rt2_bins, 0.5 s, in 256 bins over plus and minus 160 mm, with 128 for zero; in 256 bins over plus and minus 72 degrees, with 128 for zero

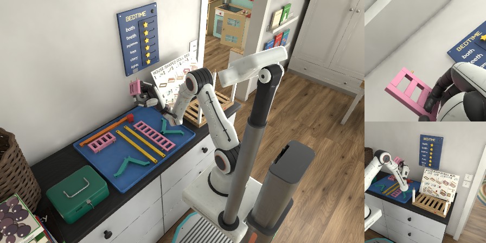R 662 37 315, 44 86 25, 44 -45 78, 0, tips 25 52 154, 26 81 156, 9 64 89, -14 61 79, -31 59 72. Base. Camera -237 675 1086, 49 -57 -67, -75 -66 2

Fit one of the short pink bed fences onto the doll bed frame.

0 131 75 125 172 153 108 255 128 128 128 128 128 128 128 128 128 128 128 128 128 128 128 128 128 128
